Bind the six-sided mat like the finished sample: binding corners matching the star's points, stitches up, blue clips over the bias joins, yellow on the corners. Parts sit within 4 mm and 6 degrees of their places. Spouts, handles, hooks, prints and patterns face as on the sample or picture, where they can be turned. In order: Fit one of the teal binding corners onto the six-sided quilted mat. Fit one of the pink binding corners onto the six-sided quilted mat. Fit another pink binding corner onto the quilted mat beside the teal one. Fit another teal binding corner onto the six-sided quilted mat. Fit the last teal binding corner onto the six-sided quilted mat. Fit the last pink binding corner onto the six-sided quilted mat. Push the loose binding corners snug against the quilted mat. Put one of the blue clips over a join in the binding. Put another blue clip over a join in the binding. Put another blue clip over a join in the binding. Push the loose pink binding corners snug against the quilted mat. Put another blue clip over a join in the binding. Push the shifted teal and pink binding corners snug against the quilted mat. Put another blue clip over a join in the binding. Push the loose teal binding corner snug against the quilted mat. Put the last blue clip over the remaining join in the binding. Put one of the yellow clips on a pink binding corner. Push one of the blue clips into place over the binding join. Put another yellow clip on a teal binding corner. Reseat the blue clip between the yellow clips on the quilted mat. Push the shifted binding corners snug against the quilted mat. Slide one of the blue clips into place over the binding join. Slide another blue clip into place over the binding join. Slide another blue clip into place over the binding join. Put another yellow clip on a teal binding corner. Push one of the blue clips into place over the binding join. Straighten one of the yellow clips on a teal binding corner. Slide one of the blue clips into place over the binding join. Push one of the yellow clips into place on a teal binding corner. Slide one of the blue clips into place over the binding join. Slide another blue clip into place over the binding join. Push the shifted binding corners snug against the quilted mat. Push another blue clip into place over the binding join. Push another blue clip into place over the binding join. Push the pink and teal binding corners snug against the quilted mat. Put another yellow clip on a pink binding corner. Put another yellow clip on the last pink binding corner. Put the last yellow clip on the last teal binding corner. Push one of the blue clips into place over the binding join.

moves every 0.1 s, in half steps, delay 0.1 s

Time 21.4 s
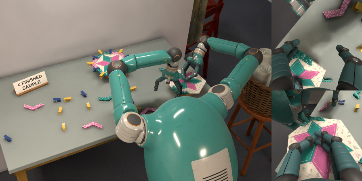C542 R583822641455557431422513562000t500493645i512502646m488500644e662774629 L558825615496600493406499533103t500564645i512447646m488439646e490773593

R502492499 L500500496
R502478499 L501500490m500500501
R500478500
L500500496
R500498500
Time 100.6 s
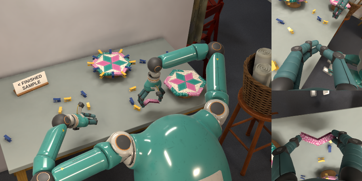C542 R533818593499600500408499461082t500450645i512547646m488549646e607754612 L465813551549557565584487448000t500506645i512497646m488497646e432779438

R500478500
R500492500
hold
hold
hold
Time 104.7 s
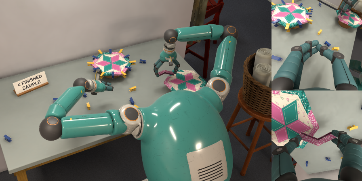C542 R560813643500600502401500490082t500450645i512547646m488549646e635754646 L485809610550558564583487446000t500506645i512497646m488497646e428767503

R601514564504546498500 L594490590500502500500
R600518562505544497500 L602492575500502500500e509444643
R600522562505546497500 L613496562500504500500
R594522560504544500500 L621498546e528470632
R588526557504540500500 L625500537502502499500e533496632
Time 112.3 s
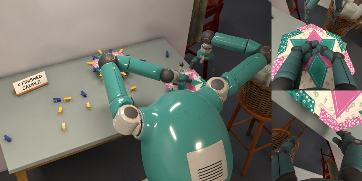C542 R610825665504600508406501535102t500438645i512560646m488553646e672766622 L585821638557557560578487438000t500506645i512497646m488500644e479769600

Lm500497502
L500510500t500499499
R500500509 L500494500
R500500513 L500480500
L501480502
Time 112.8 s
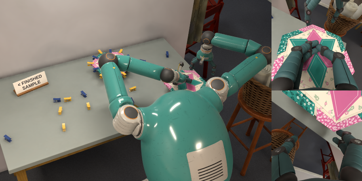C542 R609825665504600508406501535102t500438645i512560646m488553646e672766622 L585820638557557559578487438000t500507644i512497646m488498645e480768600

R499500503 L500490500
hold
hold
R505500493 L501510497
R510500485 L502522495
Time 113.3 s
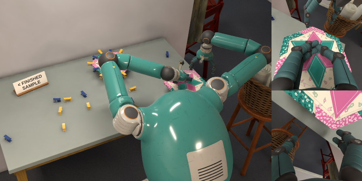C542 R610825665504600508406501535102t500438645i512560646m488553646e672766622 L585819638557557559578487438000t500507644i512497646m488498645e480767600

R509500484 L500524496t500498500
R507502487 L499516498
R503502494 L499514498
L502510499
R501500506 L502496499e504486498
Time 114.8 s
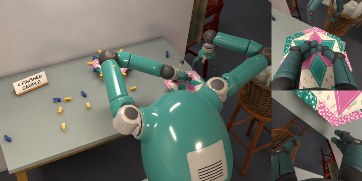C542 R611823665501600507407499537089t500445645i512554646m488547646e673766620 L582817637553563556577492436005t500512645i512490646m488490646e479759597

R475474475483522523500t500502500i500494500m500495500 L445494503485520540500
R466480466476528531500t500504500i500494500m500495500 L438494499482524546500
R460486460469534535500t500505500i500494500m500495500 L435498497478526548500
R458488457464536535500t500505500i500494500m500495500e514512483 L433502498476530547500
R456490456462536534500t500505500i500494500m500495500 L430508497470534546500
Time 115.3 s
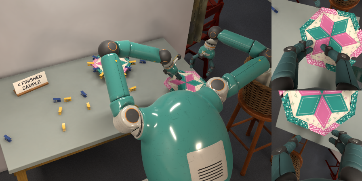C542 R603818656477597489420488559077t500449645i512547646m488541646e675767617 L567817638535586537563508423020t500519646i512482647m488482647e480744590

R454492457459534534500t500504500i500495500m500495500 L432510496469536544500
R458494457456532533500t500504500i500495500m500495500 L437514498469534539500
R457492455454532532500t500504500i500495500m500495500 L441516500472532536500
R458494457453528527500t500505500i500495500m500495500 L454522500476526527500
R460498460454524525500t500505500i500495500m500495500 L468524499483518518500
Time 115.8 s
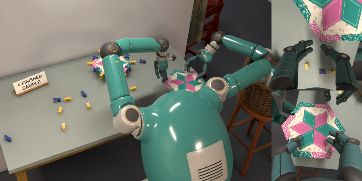C542 R590815644444576467446496584064t500455645i512539646m488534646e678769613 L550821637507600506534504406020t500519646i512482647m488482647e482749594

R468502470462518518500t500505500i500495500m500495500 L488524499490510510500
R476506477471514513500t500505500i500495500m500495500 L506518499
R487514484484508509500t500505500i500495500m500495500 L511512499
R496520493t500505500i500495500m500495500
R500514500t500505500i500495500m500495500
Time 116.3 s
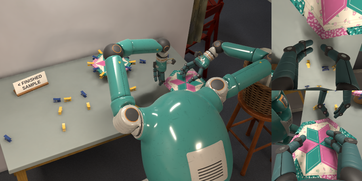C542 R583817637430557458457512589050t500463645i512533646m488528647e679770612 L548825636501600499528499404020t500519646i512482647m488482647e485752597

Rt500505500i500495500m500495500
Rt500505500i500495500m500495500
Rt500505500i500495500m500495500
Rt500505500i500496500m500495500
Rt500505500i500496500m500495500
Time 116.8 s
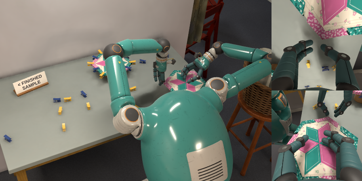C542 R583818637430557458456512589035t500470645i512525646m488520647e679769612 L548825637501600500528499404020t500519646i512482647m488482647e485752597

Rt500505500i500496500m500495500
Rt500505500i500496500m500495500
Rt500505500i500496500m500495500
Rt500505500i500496500m500495500
Rt500505500i500496500m500495500
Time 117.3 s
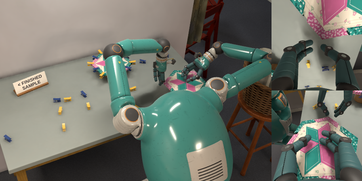C542 R583818637430558458456512589023t500477645i512520646m488514647e679769612 L548825637501600500528499404020t500519646i512482647m488482647e485752597

Rt500505500i500496500m500495500
Rt500505500i500496500m500495500
Rt500505500i500496500m500495500
Rt500505500i500496500m500495500
Rt500505500i500496500
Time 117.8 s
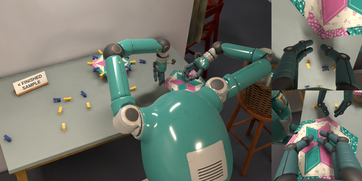C542 R583818637430558458456512589010t500484645i512515646m488507647e679769612 L548825637501600500528499404020t500519646i512482647m488482647e485752597

Rt500505500i500496500
Rt500505500i500496500
R500506500t500505500i500496500
R500512500t500505500i500496500
R500518500t500504500i500495500
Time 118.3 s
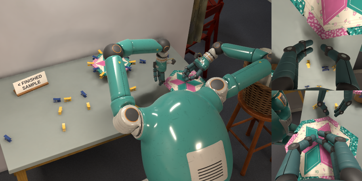C542 R583819637430558458456512589000t500492645i512509646m488504647e679769612 L548825637501600500528499404020t500519646i512482647m488482647e485752597

R501518502i500495500
R501516502t500504498i500498499m500497498 L505500497501498502500
R500516500t500512494i500492496m500490496 L515500490502494504500
R502516499t500514493i500491496m500490496 L524500489501494502500
Rt500507497i500497498m500497499 L528500496501496502500
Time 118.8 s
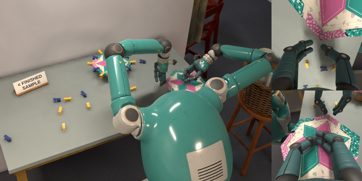C542 R583822638429557458456512589000t500496644i512504645m488501645e678769613 L551825635500600500531500405020t500519646i512482647m488482647e488752597

R504514498t500501500i500501501m500500501 L523500506500500500500
L517500511500504500500
Rt500501499m500501501 L511500512500504500500
L508500511500504500500
L507500510
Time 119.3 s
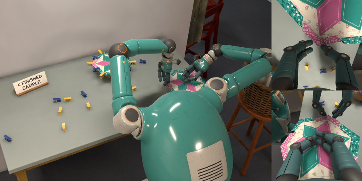C542 R583822638429557458456512589000t500494645i512505646m488501644e678769613 L555825637500600501529501404020t500519646i512482647m488482647e492753598

L505500504500502500500
R504504498t500502499m500502501 L497500504
R504486498 L490500503
R504480498m500501501e503510496 L489500501
Re503504496
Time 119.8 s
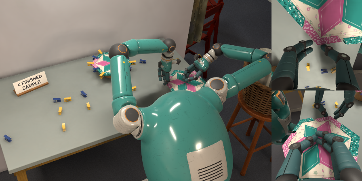C542 R584819637430558458456512589000t500495645i512505646m488503645e679770612 L554825638500600501528501404020t500519646i512482647m488482647e491753598

hold
hold
R498498501 L498500501
R500490500m500499500 L493496499
R500482500 L487488500
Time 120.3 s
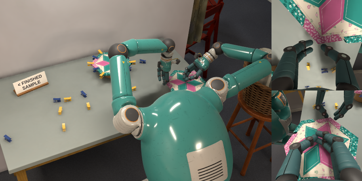C542 R583819637430558458456512589000t500495645i512505646m488503646e679770612 L553825638500600501528501404020t500519646i512482647m488482647e491753598

R500478500 L488466499
R500478500 L493448499e497472486
L496448500
R500496500 L496464500
L498482501
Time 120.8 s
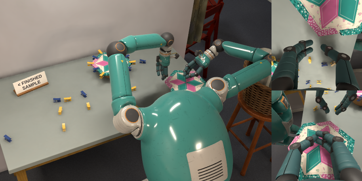C542 R583814637430558458456512589000t500495645i512505646m488503646e679770611 L551815637500600501528501404020t500519646i512482647m488482647e489748595

Rt500502499
hold
hold
Rt500503500m500498500 B495500500
B485501500
Rt500503499 B474501500
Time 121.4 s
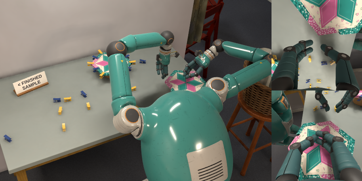C542 R584814636430557458456513589000t500495645i512505646m488503646e680770609 L551814636500600500528500404020t500519646i512482647m488482647e490747593

Rt500502499m500499499 B471501500
R503498496500500500500m500499499 B479500500
hold
hold
hold
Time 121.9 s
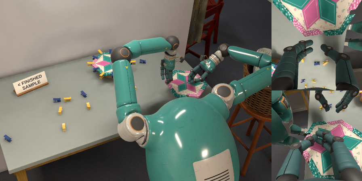C542 R588814627430557458456512589000t500495645i512505646m488503646e684770601 L555814628500600501528501404020t500519646i512482647m488482647e494747585

hold
hold
hold
hold
hold
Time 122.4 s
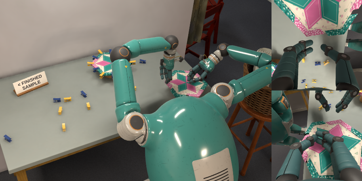C542 R588814628430558458456513589000t500495645i512505646m488503646e684770602 L555814628500600501528501404020t500519646i512482647m488482647e494747585

hold
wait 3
R499500503
R495498512 L502500495500494500500
R489500526 L505502488500486500500
R482506542 L508506477500472500500
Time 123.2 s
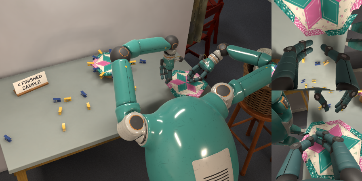C542 R587814629430558458456512589000t500495645i512505646m488503646e682769604 L556814627500600501531501405020t500519646i512482647m488482647e494747585

R479514550 L511508467500460500500
R485520535 L517512456499448498500
R496524514 L521514450499440498500
R501518502 L522514445502436499500e501484490
L521514446500434500500e496498497
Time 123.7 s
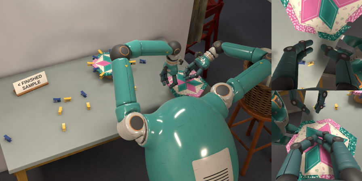C542 R584818638430557457456513589000t500495645i512505646m488503646e678768611 L560817616500600500569500427020t500519646i512482647m488482647e494742582

L520516448499436498500e496504502
L519518451499440498500e500506504
L515524460500452500500e502512508
L513528473500464500500e505512509
L511526492499480498500
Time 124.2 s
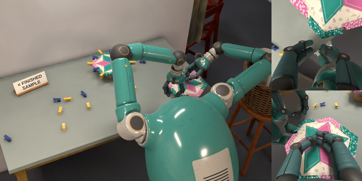C542 R584819637430558458456512589000t500495645i512505646m488503646e678768611 L564822604500600501596500470020t500519646i512482647m488482647e494744584

L508520507
L505512509500498500500
hold
hold
hold
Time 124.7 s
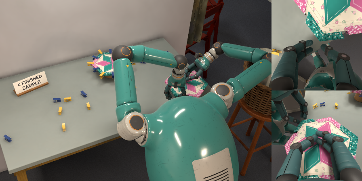C542 R584819637430558458456512589000t500495645i512505646m488503646e678768611 L566826604501600501597499477020t500519646i512482647m488482647e496746585

L500500500
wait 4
R497512499 L504500503498506501500
R497522499 L507500508498510501500
R499522498 L510500515
R500516500 L510500519
R502514499499500498500t500503499m500499500 L510500518
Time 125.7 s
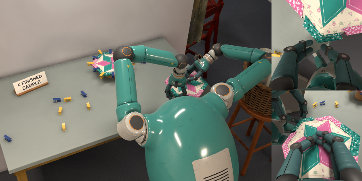C542 R583821637430557458456512589000t500495645i512505646m488502645e677768612 L567826606500600500596500472020t500519646i512482647m488482647e498747586

L508500514500498500500
Ri500499499 L508500514500496500500
Rm500501501 L506500515500494500500
R502512499t500503498 L505500513
L506500511500496500500
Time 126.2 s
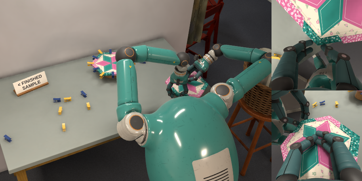C542 R583822637430557457456513589000t500495646i512505646m488501644e677768612 L569826610500600500597500475020t500519646i512482647m488482647e500749587

Rt500502499m500502502 L504500507
R501510497t500502499 L500500504
R501494497 L497500499
R501480497 L494500494
R499480498m500501500 L494498494
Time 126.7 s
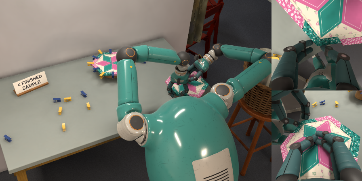C542 R584821637430558457456513589000t500495645i512505646m488503646e677768612 L570826610500600499597500476020t500519646i512482647m488482647e500749587

hold
hold
hold
R500492500 L496498493
R500482500 L493490488
R500478500 L493466488
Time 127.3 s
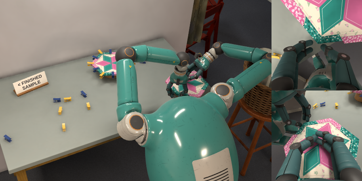C542 R584818637430558457456513589000t500495645i512505646m488503646e678768611 L568825609500600500597500476020t500519646i512482647m488482647e499747586

R500480500 L496446493
R500488500 L498450496
L498464496e500478487
L499482498
Rm500499500
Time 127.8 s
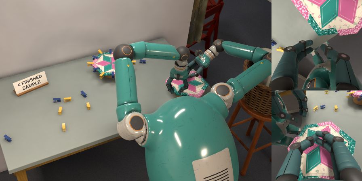C542 R584814637430558457456513589000t500495645i512505646m488503646e678768611 L567814607500600500597500477020t500519646i512482647m488482647e498742583

hold
hold
B498498500
B493492500
B486484500
B480477500
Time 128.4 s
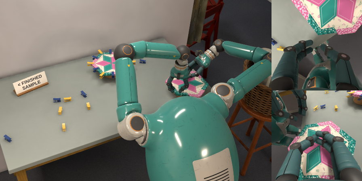C542 R586814637430558457456513589000t500495645i512505646m488503646e682768610 L570814607501600499597499476020t500519646i512482647m488482647e502742582

B475471501
Rt500502499 B473469501
B472469501
B475472500
B480477500
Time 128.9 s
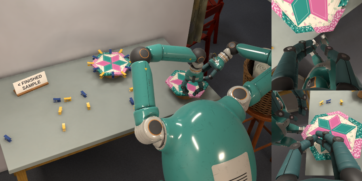C542 R606814631430557457456513589000t500495645i512505646m488503646e702768604 L590814601500600500597500477020t500519646i512482647m488482647e522742576

L496500502 B486484500
R496500502
hold
hold
hold
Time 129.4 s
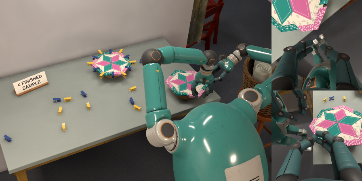C542 R613814629430558457456513589000t500495645i512505646m488503646e707768603 L597814599500600500597500477020t500519646i512482647m488482647e527742575

hold
hold
hold
R490496503 L501502502500494500500
R478490505 L505504502500486500500
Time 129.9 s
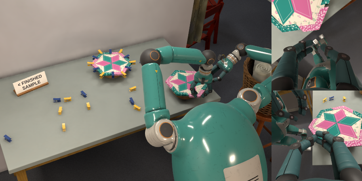C542 R613814629430558457456513589000t500495645i512505646m488503646e707768603 L597814599500600500597500477020t500519646i512482647m488482647e527742575

R455488513 L508508502500474500500e505512509
R434490520 L511512503500460500500e506516511
R411500525 L513518507502448499500
R403508527 L516520505502440499500
R418516521 L518520504502436499500e519506506
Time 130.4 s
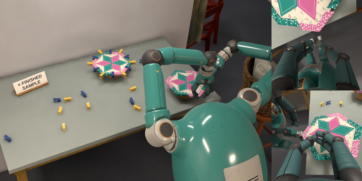C542 R596812634431558457456513589000t500495645i512505646m488503646e694766617 L600817600500600500599499511020t500519646i512482647m488482647e530744576

R438522515 L519520506500434500500e516514509
R469526510 L519518506500438500500
R491524505 L517516507502444499500
R500516500 L514514504502454499500
L509512504499466498500
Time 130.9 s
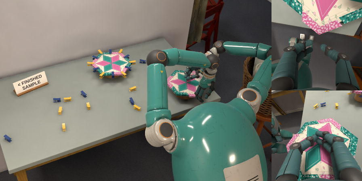C542 R585818637430557457456513589000t500495645i512505646m488503646e688767623 L604822602500600500581499559020t500519646i512482647m488482647e535745577

L499514507499482498500
L495516512500494500500
L496510509
hold
hold
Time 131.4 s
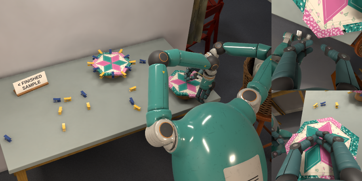C542 R585818637430557457456513589000t500495645i512505646m488503646e688767623 L604825604501600500570499571020t500519646i512482647m488482647e536746578

L492502507
L484504513501498502500
L483504518
L486502521
L490500519
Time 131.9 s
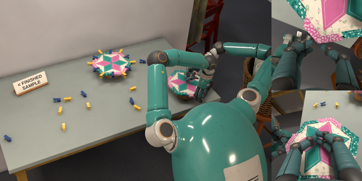C542 R585818637430557457456513589000t500495645i512505646m488503646e688767623 L601826607500600501570499572020t500519646i512482647m488482647e535747579

L492500515
Rm500499500 L493500513
L495500512
hold
hold
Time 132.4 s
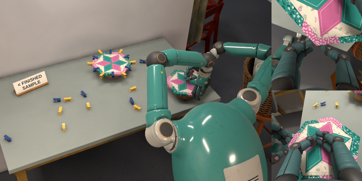C542 R585818637430557457456513589000t500495645i512505646m488503646e688767623 L600826610500600501570499572020t500519646i512482647m488482647e534748579

L503500494
L506500490
L504500491
hold
L500498500
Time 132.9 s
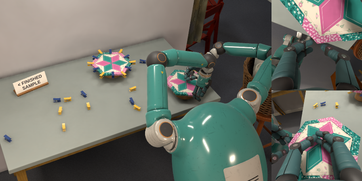C542 R585818637430557457456513589000t500495645i512505646m488503646e688767623 L601826609500600501570499571020t500519646i512482647m488482647e534748579

Rt500503499m500498500
hold
hold
Rt500502499i500499500m500499499 L502498495t500504500i500496500m500496500
L499494489500502500500
L483480493
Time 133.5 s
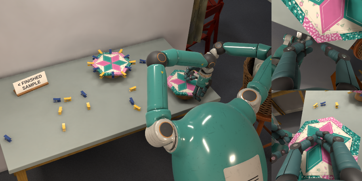C542 R585818637430557457456513589000t500495645i512505646m488503646e688767623 L601825608500600501570499571025t500521646i512480647m488480647e534747578

L462470500498504501500
R500500500 L435472506498508501500
L412482509499510498500
L390492512499512498500e410498476
L380498513498512501500
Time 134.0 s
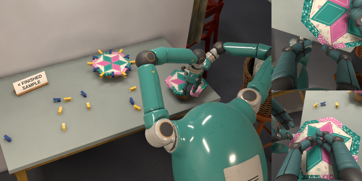C542 R585818637430557457456513589000t500495645i512505646m488503646e688767623 L582820610501600500575499566028t500523646i512478647m488478647e517745574

L377502512498514501500
L377502512500514500500
L377504512501514502500
L377504512499512503500e427514458
L380504513498512501500e436514457
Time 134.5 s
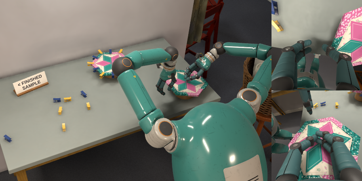C542 R585818637430557457456513589000t500495645i512505646m488503646e688767623 L552820613500600501582499557028t500523646i512478647m488478647e497748566

L378504514498514501500e437518455
L377506512500514500500e442522456
L377506512500514500500e450520459
L378504514500514500500
Rm500499500 L380504513501514502500
